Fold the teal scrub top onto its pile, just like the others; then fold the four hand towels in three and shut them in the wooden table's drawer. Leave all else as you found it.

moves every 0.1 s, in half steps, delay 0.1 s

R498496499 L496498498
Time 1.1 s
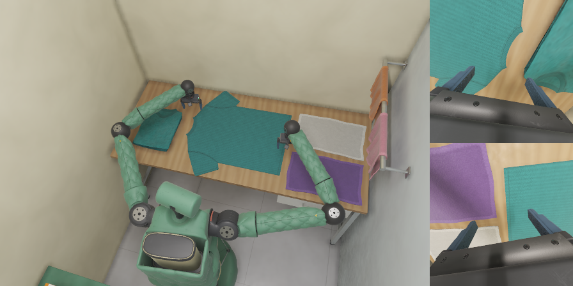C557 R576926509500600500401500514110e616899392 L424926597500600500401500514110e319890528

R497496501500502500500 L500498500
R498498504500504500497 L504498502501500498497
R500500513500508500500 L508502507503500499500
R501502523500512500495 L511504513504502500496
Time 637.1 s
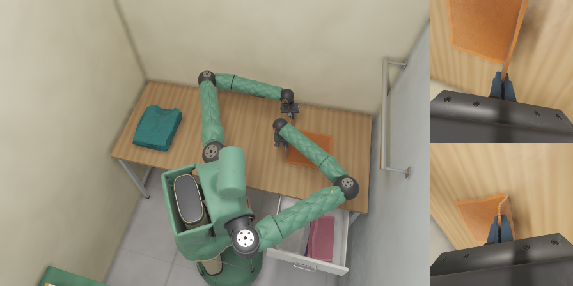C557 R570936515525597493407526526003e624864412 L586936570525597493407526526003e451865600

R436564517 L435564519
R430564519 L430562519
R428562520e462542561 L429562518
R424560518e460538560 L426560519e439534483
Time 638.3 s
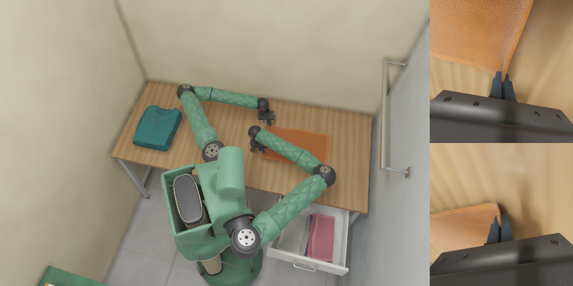C557 R540959524524597494407525526003e609880435 L555959578524597493407525526003e419879591

R516452491503500511500 L518450492503500511500
R522442489503500511500 L524442490505500512500
R529442489504502514500 L530442487504502514500
R534452487504502514500 L533450486504500514500
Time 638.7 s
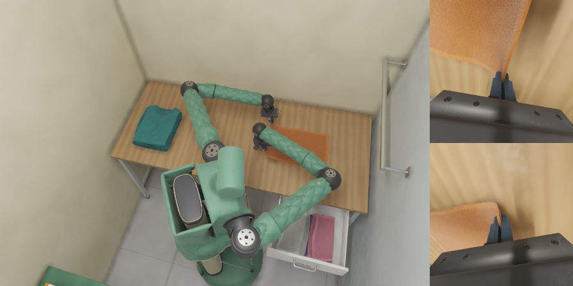C557 R545948522515599496405516527003e615878427 L560948577516599496405516527003e427876595

R544458486506500515500 L543458485505500516500
R548468483505500516500 L550466484505500516500
R554478480505500516500 L556476481505500516500
R556488481505500516500e528514445 L556486481505500516500
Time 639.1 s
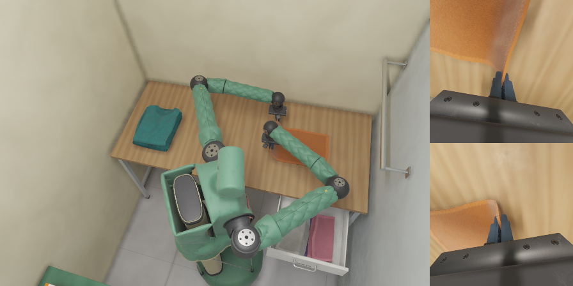C557 R557941519502600499404502527003e623880414 L573941573503600499404503527003e446869599

R562492479505500516500e527520442 L560490478507500517500e620458513
R564492478507500517500 L563492477507500517500e624454506
R563498477507500517500 L562496479505500516500
R560508478505500516500 L560506478505500516500
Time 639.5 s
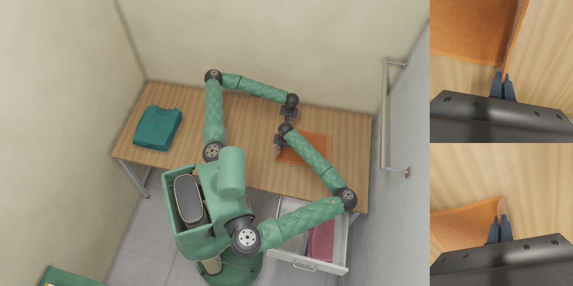C557 R570941516491600503404491527003e629884400 L585941570491600502404491527003e470860601

R556516481503500515500 L559516480506500515500
R553526481504500514500 L556524481506500515500
R553532483506500515500 L551532482506500515500e613488482
R548536483506500515500 L546536482506500515500e608488477
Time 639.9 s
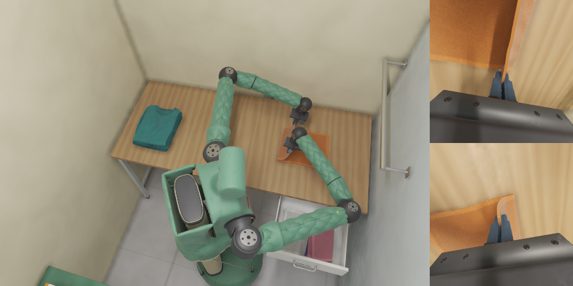C557 R584948512479597506406478526003e632892389 L599948566479597506406478526003e492857599

R541542484506500515500 L540540485504500514500
R533544486504500514500e496548475 L534542487504500514500
R525538491503500511500e494534485 L524538490503500511500
R515532493502500508500 L515532493503500506500
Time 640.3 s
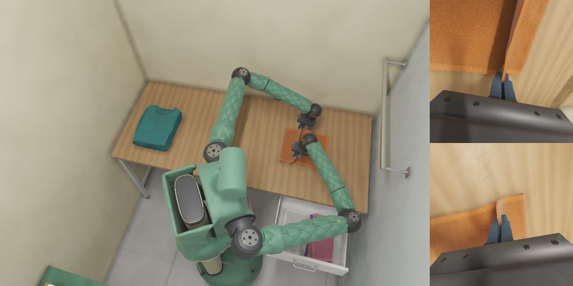C557 R590956510470595508408469526003e632901382 L606956564470595508408469525003e509856595

R508526493 L509524496502500505500
R507518495503500504500 L507516495
R505514496 L505514496501500503500
R502510496501500503500 L502510496
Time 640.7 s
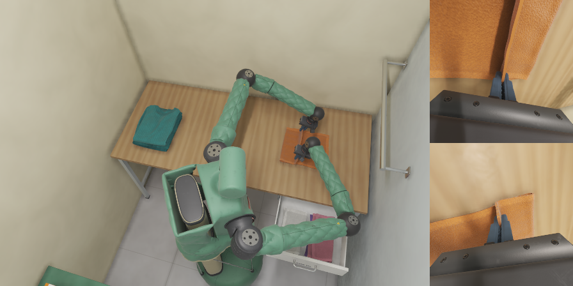C557 R592962509467594509409466525003e632905379 L608962563468594509409466525003e514858594

R499506497 L499504497
R498502499 L498502499502500501500
hold
hold
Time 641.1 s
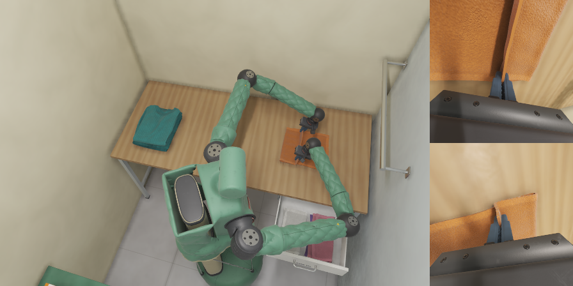C557 R593963509467594509409466525003e631906379 L608963564467594509409466525003e515859594

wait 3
R499498497 L499498497
R502500496 L502498496
R505504498 L505500496
R508504498500500500510 L506502497500500500510
R509502496500500500507 L508502498500500500507
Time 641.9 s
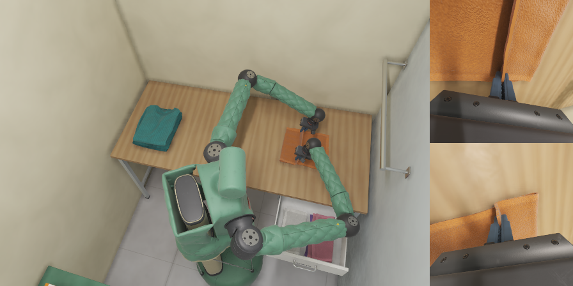C557 R594964509467594509409466525003e631906379 L609964563467594509409466525007e516859593

R509500496500500500519 L508500498500500500514
R510498494501500498500 L510498494
R511498492499500497514 L513496493499500497515
R518496492498500495500 L518494492498500495500
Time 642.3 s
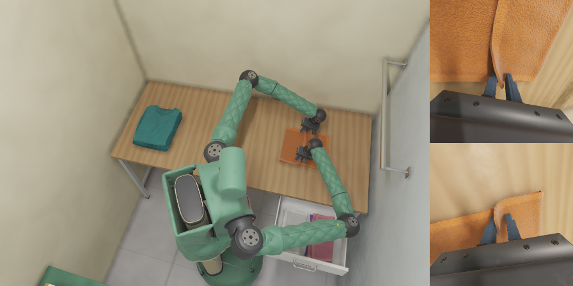C557 R596964509468594509409467525025e632906378 L611964563467594509409466525025e518859592

R525492491499500493503 L526492489499500493503
R534482487498500492500 L535482485498500492500
R544472483496500491503 L545472484497500489503
R557460479497500489500e511460497 L556460481498500487500e539492483
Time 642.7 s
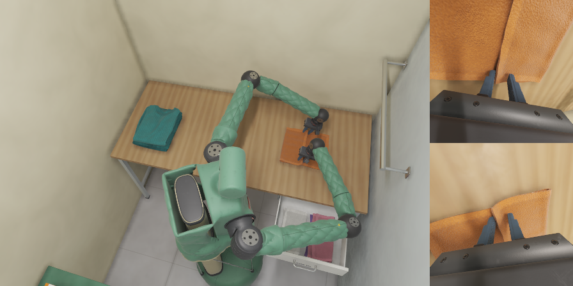C557 R603962507473596507408472526031e633902377 L618962561473596507408472526031e521859591

R568454476498500487503 L565452476498500487503e546488478
R580454471496500486500 L582452472496500486500e557492472
R589462467494500485500 L592462470496500486500
R586478467496500486500 L587478470496500486500
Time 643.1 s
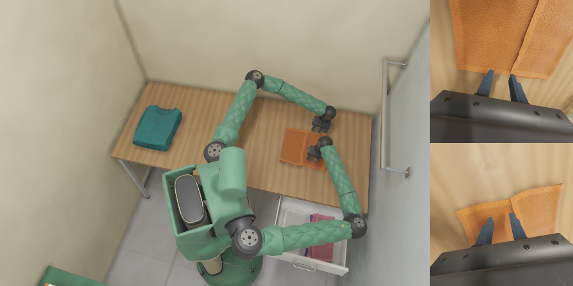C557 R619953502482598505405481526034e636891372 L634953556482598505405481526034e531856587

R574494470497500489500 L573494474497500489500
R554508477498500492500 L553508483498500492500
R539512483499500493500 L540512485498502492500e543518476
R523510487498500495500 L523512492
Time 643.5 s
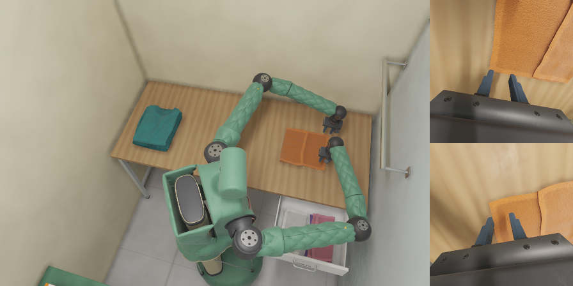C557 R635954496490599503404489527034e637889368 L650954552490599502404489527034e539858582

R511506492 L513504493500500496500
R504502497501500498500 L505502496
R501500498501500498500
hold
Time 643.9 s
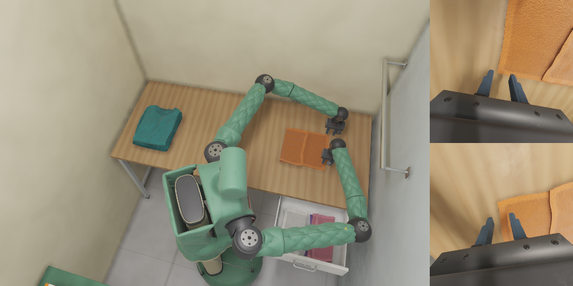C557 R637955496491600502404491527034e637889368 L652955551491600502404491527034e540859582

hold
R494508499 L496506498
R492520498 L495520497
R492530498500502500500e495520513 L493530496
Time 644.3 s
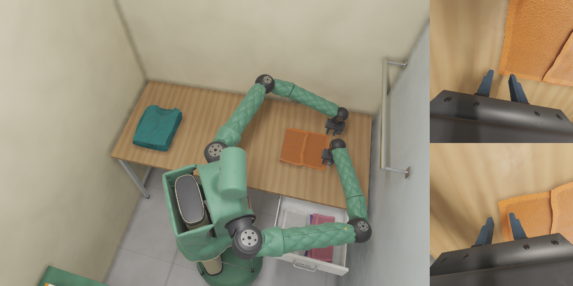C557 R636957496491600502404491527034e637891368 L652957551492600502404491527034e540860582

R494536499e494524515 L494534494500502500500
R494534499e494524515 L496534495
R496530498 L497530496
R499522497 L498522499
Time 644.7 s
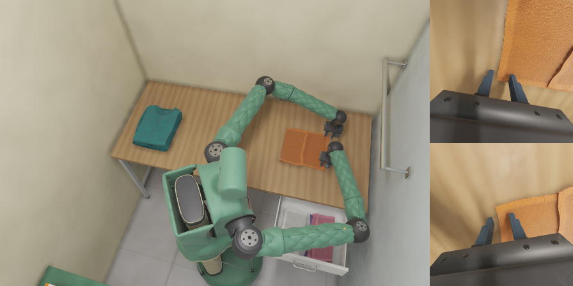C557 R635965496491600502404491528034e636894369 L652965551491600502404491528034e541864581

R497516496 L498514499
R497506496 L499504497
hold
L497498496
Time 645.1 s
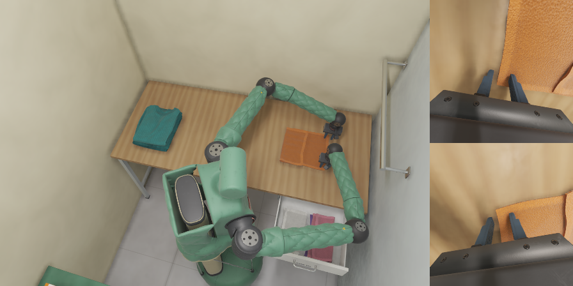C557 R635968496491600502404491528034e636896368 L652968551492600502404491528034e542865581

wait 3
R498498499500500500496 L496498498500500500496
R496498500500500500491 L496498500500500500491
R493498501 L493498501
R493500501500500500487 L493498501500500500494
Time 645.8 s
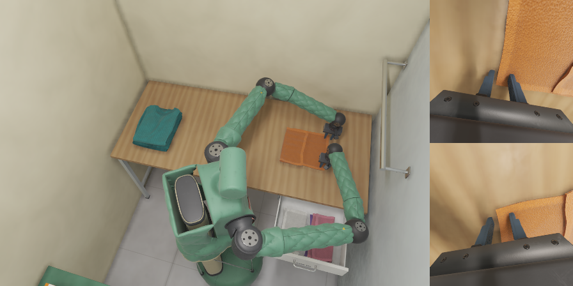C557 R635968496491600502404491528025e636896369 L651968551492600502404491528024e541865581

R494500499 L493498501
R494500499500500500494 L494498499500500500495
R494500499 L494498499
R494500499500500500495 L493500501500500500495e514506492
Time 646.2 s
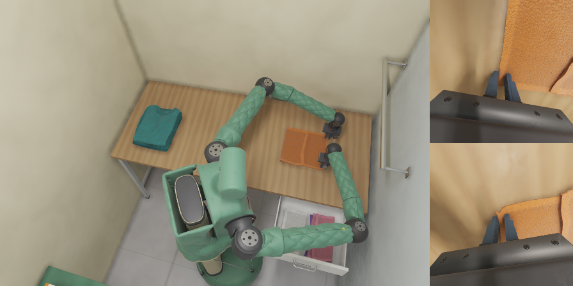C557 R634968496491600502404491528014e636896369 L650968551492600502404491528014e541865582

R494500499 L491500500
R494502499501500498497 L493500501500500500497
R492500498 L493500501
R494502499 L493502501
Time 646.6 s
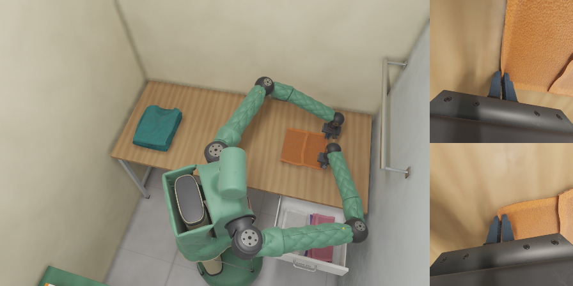C557 R633968497492600503404491528005e636896369 L649968551491600502404491528005e540864582

R494502499 L491500500
R492502498 L490500501
R494502499500500500490
hold
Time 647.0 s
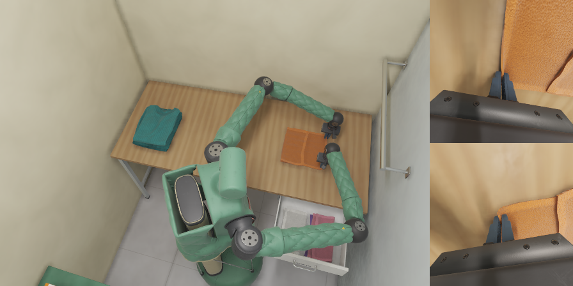C557 R632968497492600503404491528004e636896369 L648968552492600502404491528005e539864583

hold
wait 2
R496494498 L498494499
R495484497 L496482500
R491466500498500499500 L490464501501500498500
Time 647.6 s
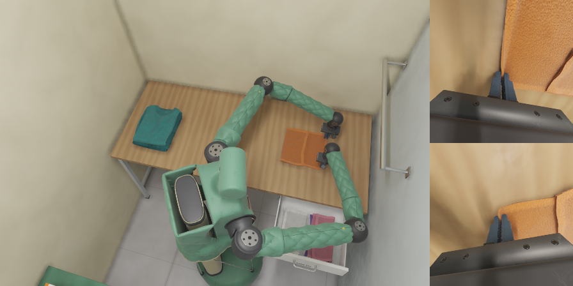C557 R632967497492600503404491528004e636896369 L648967552491600502404491528004e538864583

R486448501499500497500 L486448501500500496500
R475434504498500495500e503466520 L475434504498500495500e475480512
R465430506498500492500 L464430508499500493500e465478518
R450434512496500491500 L450434512499500490500e444482527
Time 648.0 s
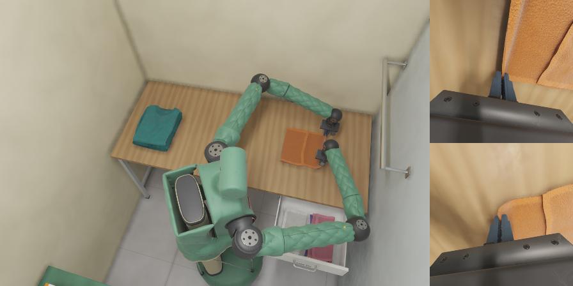C557 R628956498495600502404494528004e637887371 L644956553495600501404495528004e529858587

R440442517497500489500 L439442517497500489500
R429450521496500486500 L431450522495498488500
R425454520494500485500 L424456522494498485500
R418472521493500485500 L417470523495500484500
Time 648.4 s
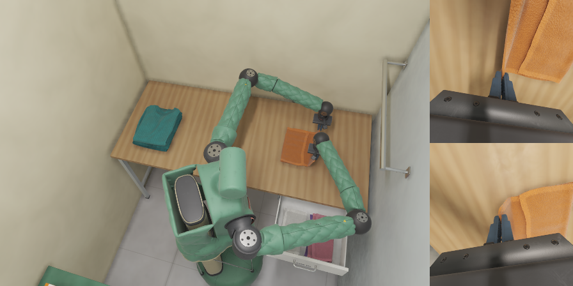C557 R614945502504600499404504528004e636880380 L630945557504600499404504527004e507856596

R418486521495500484500 L417486523495500484500e399514527
R418496521495498484500e482482570 L417496523495500484500
R420502520495498484500 L420500520494500485500
R420512522495500484500 L422512521494500485500
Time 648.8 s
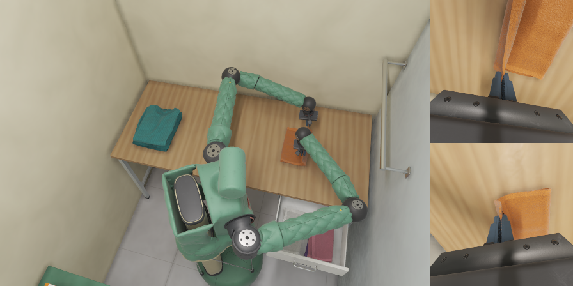C557 R597942507516599495405517527004e632874394 L612942562517598495405517527004e482860601

R422528521494500485500 L422526521496500486500
R436540517495500488500 L436540517498500487500
R450550512497500489500 L449552513497500489500
R468556505499500493500 L467558507
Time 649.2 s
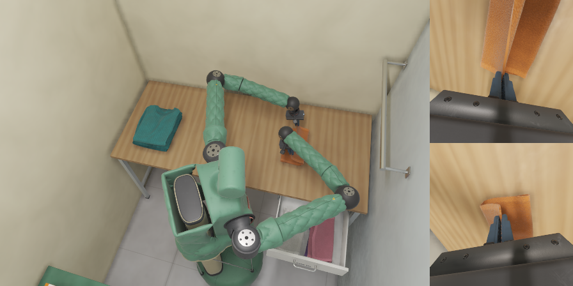C557 R580951512527596492408528526004e627878407 L596951567528596492408529526004e462867601

R480554503500500496500e485530528 L480554503499498497500
R488542500e488520521 L489540499
R494528499e492516514 L494526499499500497500
R497510496e493516508 L496510498e511498501
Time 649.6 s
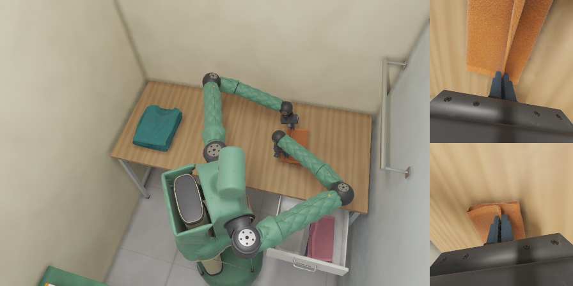C557 R577961512529595492408530526004e625882411 L593961567529595492408530526004e460870601

hold
R499496497
hold
hold
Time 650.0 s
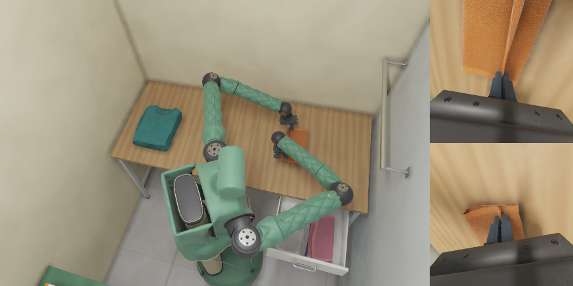C557 R577962512529595492408530526004e625882411 L593962567530595491408531526004e460869601

R499496497499500497500
hold
L499496497
hold
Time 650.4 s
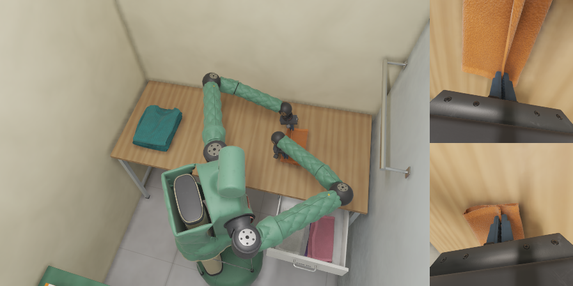C557 R577962512530595492408531526004e624882411 L593962567530595491408531526004e460869601

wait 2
R494500499 L494500499
R487504500500500500510 L487504500500500500506
R481504501502500501506 L478504502502500501500
R478500502501500503520 L476500503502500501520
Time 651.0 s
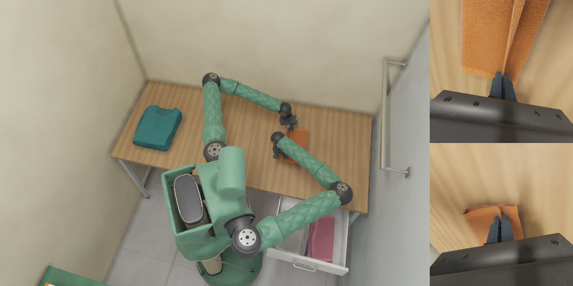C557 R576963512529595492408531526004e624883412 L591963568529595491408531526004e458869601

R476498503501500503500 L476496503501500503500
R475496504502500505522 L476494503502500505508
R475486504503500511500 L475486504503500511500
R480476503504500514517 L479476505504500514517
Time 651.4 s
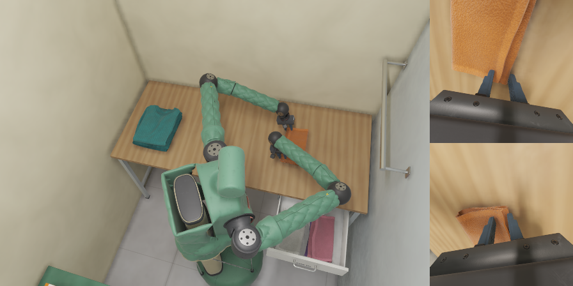C557 R570962514525597493407526526031e623885413 L586962569525597493407526526032e455870601

R494466499505500516500 L494466499505500516500
R507466495505500516509 L508464493507500517509
R518472492504500514500 L519470490506500515500
R522484489504500509500 L524482490503500511500
